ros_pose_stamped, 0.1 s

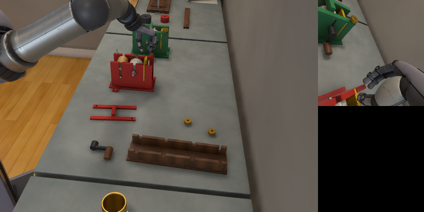R 549 -85 946, 0 -1 -100, 99 -15 0, 17, tips 13 24 105, 20 54 106, 5 54 105, -9 34 55. Base. Camera 33 -970 1515, 43 64 -64, 85 -53 4
pose: {position: {x: 0.5493, y: -0.0846, z: 0.9455}, orientation: {x: 0.757, y: 0.654, z: -0.003, w: 0.001}}
gripper: {position: 0.0173}
thumb: {thumb_x: 0.0126, thumb_y: 0.0243, thumb_z: 0.1045}
index: {index_x: 0.0203, index_y: 0.0541, index_z: 0.1056}
middle: {middle_x: 0.0052, middle_y: 0.0543, middle_z: 0.1051}
ring: {ring_x: -0.0085, ring_y: 0.0339, ring_z: 0.0552}
base: {forward: 0.0000, left: 0.0000, turn_left: 0.000}

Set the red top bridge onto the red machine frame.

pose: {position: {x: 0.5408, y: -0.0710, z: 0.9452}, orientation: {x: 0.597, y: 0.802, z: -0.003, w: 0.001}}
gripper: {position: 0.0174}
thumb: {thumb_x: 0.0125, thumb_y: 0.0243, thumb_z: 0.1046}
index: {index_x: 0.0202, index_y: 0.0538, index_z: 0.1056}
middle: {middle_x: 0.0052, middle_y: 0.0550, middle_z: 0.1050}
ring: {ring_x: -0.0085, ring_y: 0.0339, ring_z: 0.0547}
base: {forward: -0.0003, left: 0.0000, turn_left: 0.000}
